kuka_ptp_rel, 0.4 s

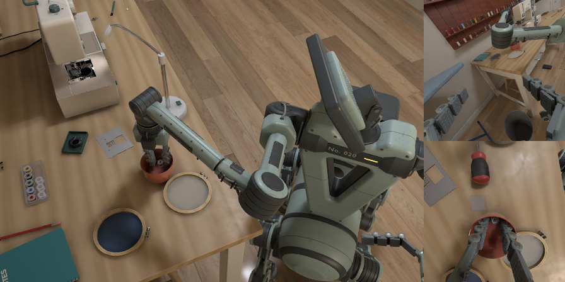R joints 109 -9 72 114 61 99 58, 296 -498 34, -5 -1 -100, -20 98 0, 27. L joints 57 40 -16 118 -70 76 -26, 460 47 163, 12 -95 -30, -97 -6 -22, 116. Torso joints 78. Camera 848 -110 913, -59 -24 -77, -37 93 -1

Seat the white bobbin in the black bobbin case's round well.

R: PTP_REL {A1 -0.23, A2 0.01, A3 0.22, A4 0.23, A5 0.29, A6 -0.21, A7 -0.08}
R: GRIP(16.0)
